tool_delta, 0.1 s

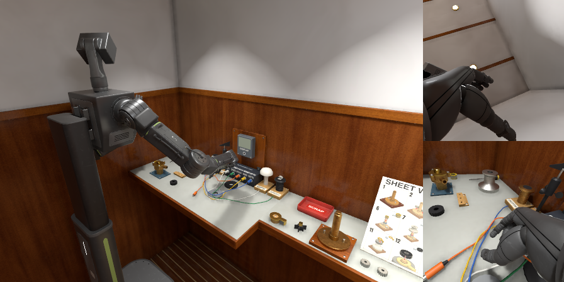R -26 641 1153, -52 85 -6, -7 3 100, 14, tips 13 20 104, 13 58 105, 5 36 62, -9 34 55, -18 32 50. L -448 243 1354, -6 -70 72, -57 61 55, 81, tips 13 10 103, 18 -89 104, 3 -90 105, -11 -90 102, -24 -88 86. Base. Camera 731, -1 35 94, 100 3 0

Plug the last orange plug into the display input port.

R511498507511499481499t500500500i500500500m500500500r500500500l500500500 L500500500 B500500500
